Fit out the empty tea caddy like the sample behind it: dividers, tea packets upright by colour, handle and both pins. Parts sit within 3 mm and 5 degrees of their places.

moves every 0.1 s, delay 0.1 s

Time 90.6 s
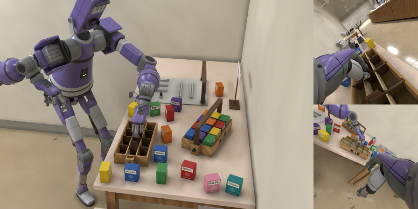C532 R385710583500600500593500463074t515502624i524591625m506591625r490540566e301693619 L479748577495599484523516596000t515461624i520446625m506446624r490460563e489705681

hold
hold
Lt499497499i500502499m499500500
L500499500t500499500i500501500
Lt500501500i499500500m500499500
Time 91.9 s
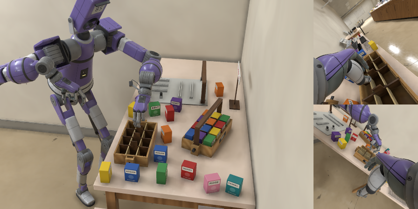C532 R405715600500600500600500493074t515502624i524591625m506591625r490540566e307685609 L481735587497599485518515597029t515475625i522431626m505431625r490460565e495701688

R541510534500482500500 L512487551502493501500t500519500i501481500m501482500r500500501e523494546
R541511535501482500500 L513488552503493501500t500515500m500487500
R541510535501482499500e549477473 L513489552503494501500m500492500
R541510535500482499500e555475476 L512489552502494500500t500504500
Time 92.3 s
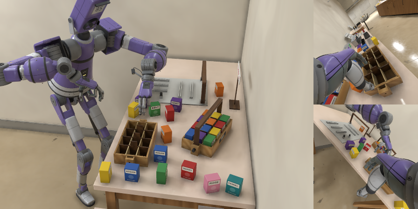C532 R422720616499600500598501520074t515502624i524591625m506591625r490540566e324676595 L487729609498599488507513599071t515496625i524410626m506411625r490460566e506698708

R541510534500482499500 L512490553503493500500
R541511535500482499500 L513490553503493501500
R542511535500482499500 L514491553503493501500
R541511534500483499500e565494495 L513491552503494501500
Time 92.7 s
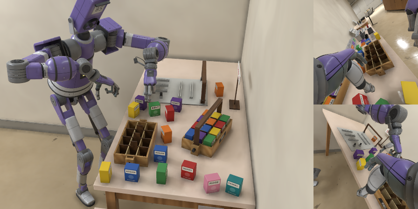C532 R440724631499600500589501545074t515502624i524591625m506591625r490540566e350667586 L492724632499599490497510599074t515498625i524409626m506409625r490460566e510695729

R542511535501482499500e566498500 L513491553503493501500
R541511534500482499500e563504505 L513491552502493500500
R541512533500483499500e560508509 L513491552502494500500
R541514534500482499500e560513514 L513490553503493501500
